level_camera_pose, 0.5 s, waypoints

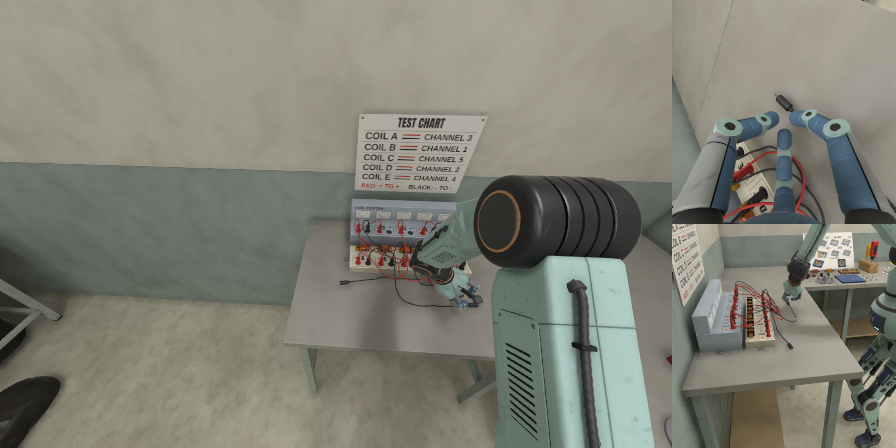R 405 635 379, 67 74 0, -74 67 -1, 15, tips 0 -15 146, 14 8 147, -13 8 147. Base. Camera 691, 0 66 75, 100 0 0
R601659345567574500426567499015t500500500i500500500m500500500 B500500500

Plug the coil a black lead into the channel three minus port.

R608669345567574499426567500015
